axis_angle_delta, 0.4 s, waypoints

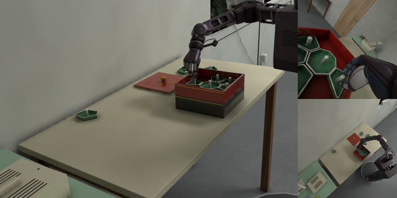R 461 111 126, -1 7 -100, -35 94 7, 20, tips 13 23 104, 20 55 105, 5 56 105, -8 34 55, -18 34 48. Base. Camera -498 1273 673, 68 -62 -40, -70 -71 -8

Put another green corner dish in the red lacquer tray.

position: 2.7 -5.5 2.6; rotation: 0.00 0.00 -1.00 13.9; thumb: 0.0 0.0 0.0; index: 0.0 0.0 0.0; middle: 0.0 -0.1 0.1; ring: 0.0 0.0 0.0; little: 0.0 -0.2 0.1
base: 0.0 0.0 0.0
